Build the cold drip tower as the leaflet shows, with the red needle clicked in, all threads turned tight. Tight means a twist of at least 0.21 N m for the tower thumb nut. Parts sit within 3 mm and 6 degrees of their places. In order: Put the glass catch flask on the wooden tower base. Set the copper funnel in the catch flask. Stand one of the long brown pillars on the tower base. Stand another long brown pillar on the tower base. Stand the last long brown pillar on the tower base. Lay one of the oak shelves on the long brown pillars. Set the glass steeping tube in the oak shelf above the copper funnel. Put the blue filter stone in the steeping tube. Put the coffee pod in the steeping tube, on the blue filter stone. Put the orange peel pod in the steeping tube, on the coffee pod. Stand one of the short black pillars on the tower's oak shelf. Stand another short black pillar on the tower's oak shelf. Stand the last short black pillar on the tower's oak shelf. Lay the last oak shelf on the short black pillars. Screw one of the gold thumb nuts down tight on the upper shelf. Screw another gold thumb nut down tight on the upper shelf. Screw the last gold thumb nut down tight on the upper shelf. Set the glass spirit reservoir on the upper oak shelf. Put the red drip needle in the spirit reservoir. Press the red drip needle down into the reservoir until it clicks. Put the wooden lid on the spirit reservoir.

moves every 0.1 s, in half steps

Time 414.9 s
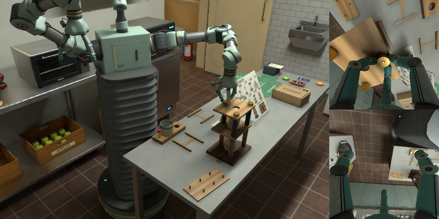C530 R412595536500600500593500538142t500418647i571541647m429541647e350560560 L580671571500600500422500563026t500520646i512481646m481500644e583603641

Lt500502500i505499500m499497500
Lt500513500i513498501m489489501
Lt500524500i520496501m479482501
Lt500527500i525493500m476477501
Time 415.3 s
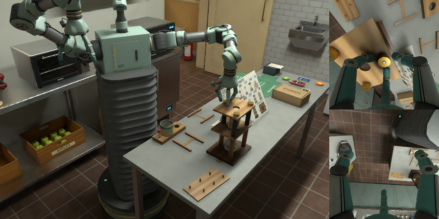C530 R412595536500600500593500538142t500418647i571541647m429541647e350560560 L580671570500600500422500563049t500534646i525479647m471490645e582602640

Lt500526500i526491500m477481501
Lt500519501i521491500m483486501
Lt500512500i514494500
Lt500505500
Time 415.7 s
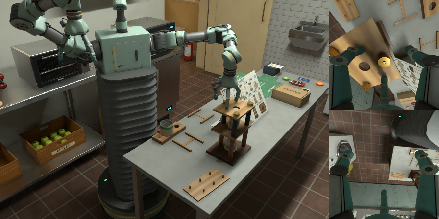C530 R412595536500600500593500538142t500418647i571541647m429541647e350560560 L580671570500600500422500563106t500561647i552469647m447470647e582602640

hold
hold
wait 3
L497494503
L497476503
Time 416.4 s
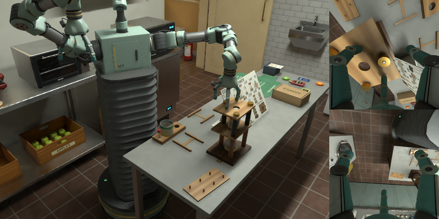C530 R412595536500600500593500538142t500418647i571541647m429541647e350560560 L580671570500600500422500563109t500563647i554468647m446469647e582602641

L499456502
L499442502
L499440502
L497454503
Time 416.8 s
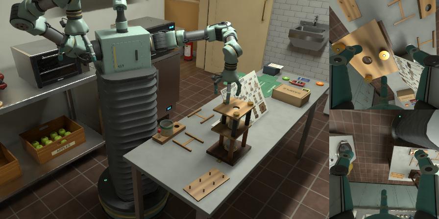C530 R412595536500600500593500538142t500418647i571541647m429541647e350560560 L580662570500600500422500563109t500563647i554468647m446469647e582599641

hold
hold
hold
hold
B498503500
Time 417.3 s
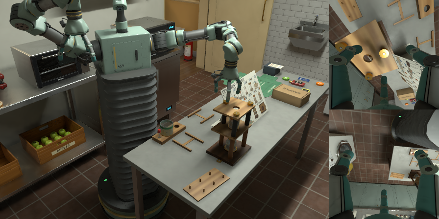C530 R412595536500600500593500538142t500418647i571541647m429541647e350560560 L580660570500600500422500563109t500563647i554468647m446469647e582598641

B493513500
B486527500
B480539500
B476547501
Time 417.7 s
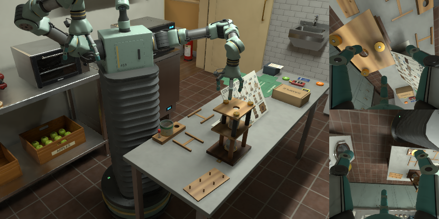C530 R417595543500600501593499538142t500418647i571541647m429541647e357560568 L585660577501600501422500563109t500563647i554468647m446469647e589598651

B474550501
B475547500
B479539500
B486527500
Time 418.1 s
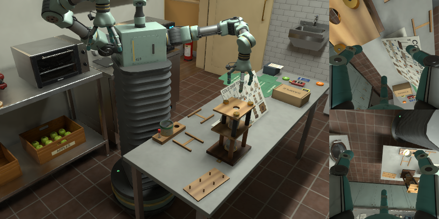C530 R436594565499600499592501538142t500418647i571541647m429541647e372560585 L604661599499600499422500563109t500563647i554468647m446469647e604598667

B493513500
hold
hold
hold
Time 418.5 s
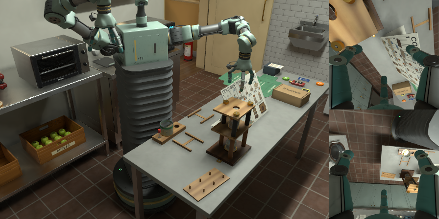C530 R435595564500600500593500538142t500418647i571541647m429541647e374561588 L603660598500600500422500563109t500563647i554468647m446469647e606597669

hold
hold
hold
hold
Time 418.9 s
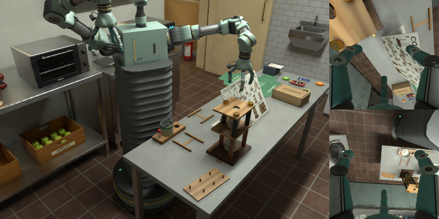C530 R437594566500600500592500538142t500418647i571541647m429541647e374560588 L605660600500600500422500563109t500563647i554468647m446469647e606598671

hold
hold
hold
hold
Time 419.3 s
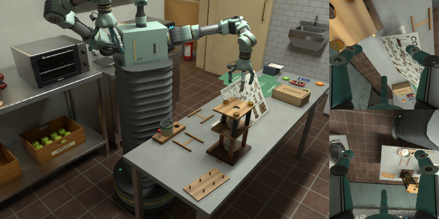C530 R436595564500600500593500538142t500418647i571541647m429541647e374560588 L604660599500600500422500563109t500563647i554468647m446469647e606598670

hold
L475498505500496500500
L445500503500492500500
L408502500500486500500
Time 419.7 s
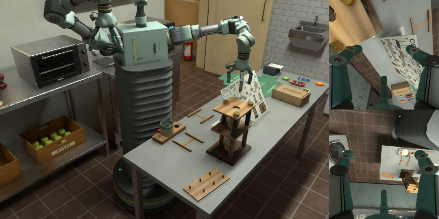C530 R437595565500600500592500538142t500418647i571541647m429541647e374560588 L601661599500600500421500561109t500563647i554468647m446469647e606598670

L379504500500482500500
R496500499 L362508498500480500500
L355514500500478500500
L357526501500478500500
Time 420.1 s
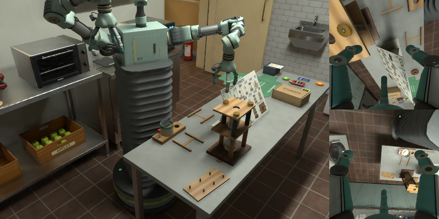C530 R436595565500600500592500538142t500418647i571541647m429541647e374560588 L580662599500600500415500552109t500563647i554468647m446469647e605598665

L360538504499478502500
L366552504499478502500
L371564503499476502500
L377576503499476502500
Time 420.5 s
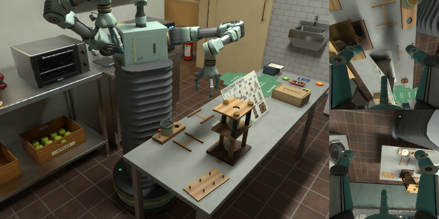C530 R436595565500600500592500538142t500418647i571541647m429541647e374560588 L557670599501600500409501541109t500563647i554468647m446469647e602601652

L381582501499476502500
L382586502500478503500
L384586501500478503500
L385588502499478502500
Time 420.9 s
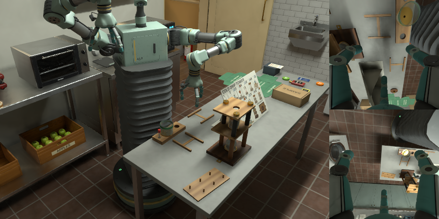C530 R436595565500600500592500538142t500418647i571541647m429541647e374560588 L538685598500600500404500529109t500563647i554468647m446469647e595611636

L385588502500478500500
L385588505500478500500
L385588502500478500500
L388588502499478502500
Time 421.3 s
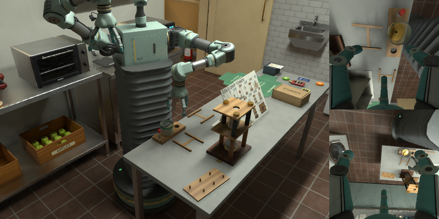C530 R436595565500600500592500538142t500418647i571541647m429541647e374560588 L518700598500600501401500517109t500563647i554468647m446469647e582625620

L395586503499478502500
L421580503499484502500
L449570504497490500500
L476548503
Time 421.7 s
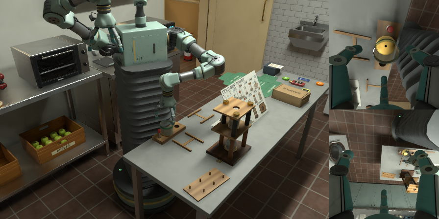C530 R436595564500600500592500538142t500418647i571541647m429541647e374560588 L504714597500600501400500506109t500563647i554468647m446469647e570638612

hold
L497508503
hold
hold
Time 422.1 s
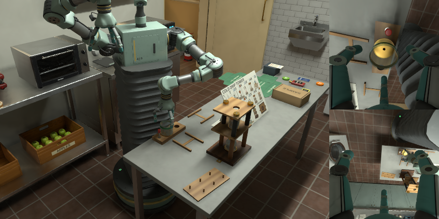C530 R436595565500600500592500538142t500418647i571541647m429541647e374560588 L502718598500600500400500506109t500563647i554468647m446469647e568641612

hold
hold
hold
L503498503
L505498504
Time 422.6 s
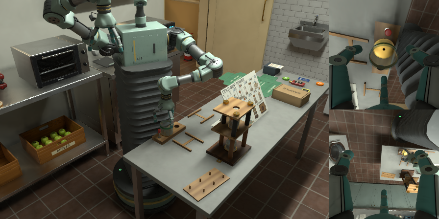C530 R436595565500600500593500538142t500418647i571541647m429541647e374560588 L502718597500600500400500506109t500563647i554468647m446469647e568641612

hold
hold
hold
L503506505t500494500i497502500m503502500
L503516505502498501500t500493500
